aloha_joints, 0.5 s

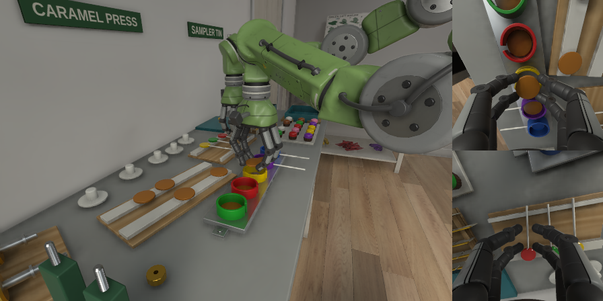R joints 1 24 25 49 138 121 55, 606 -207 53, -1 0 -100, 13 99 0, 15, tips 18 -15 147, 18 15 147, -18 15 147, -18 -15 147. L joints -30 -3 34 78 126 140 -31, 439 -4 58, 0 0 -100, 99 -11 0, 28, tips 18 23 146, 18 -22 146, -18 -22 146, -18 22 146. Torso joints 753. Base. Camera 226 461 298, 49 -78 -39, -85 -52 -3
[-0.516, -0.060, 0.601, 1.360, 2.203, 2.437, -0.535, 0.23, 0.018, 0.023, 0.146, 0.018, -0.022, 0.146, -0.018, -0.022, 0.146, -0.018, 0.022, 0.146, 0.015, 0.413, 0.441, 0.851, 2.411, 2.117, 0.958, 0.12, 0.018, -0.015, 0.147, 0.018, 0.015, 0.147, -0.018, 0.015, 0.147, -0.018, -0.015, 0.147, 0.753, 0.000, 0.000, 0.000]

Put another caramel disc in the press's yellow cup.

[-0.512, -0.051, 0.583, 1.356, 2.221, 2.414, -0.522, 0.20, 0.018, 0.022, 0.147, 0.018, -0.019, 0.145, -0.018, -0.019, 0.145, -0.018, 0.019, 0.145, 0.013, 0.420, 0.403, 0.850, 2.444, 2.057, 0.999, 0.11, 0.018, -0.014, 0.147, 0.018, 0.013, 0.147, -0.018, 0.014, 0.147, -0.018, -0.014, 0.147, 0.753, 0.000, 0.000, 0.000]
